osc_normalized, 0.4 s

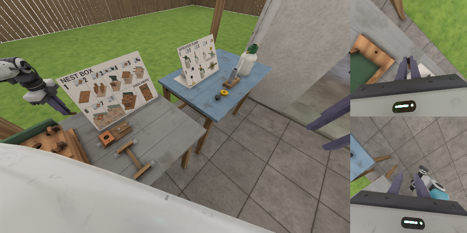R 369 -264 327, 0 0 -100, -95 -32 0, 40. L 365 718 78, 0 0 -100, 93 37 0, 11. Base. Head 17 52. Camera 142 22 564, 59 18 -78, 29 -96 0

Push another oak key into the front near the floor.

[0.002, 0.004, 0.000, 0.000, 0.000, 0.000, 0.37, -0.004, 0.001, 0.003, 0.000, 0.000, 0.000, 1.00, 0.000, 0.000, 0.102, 0.000, 0.000]
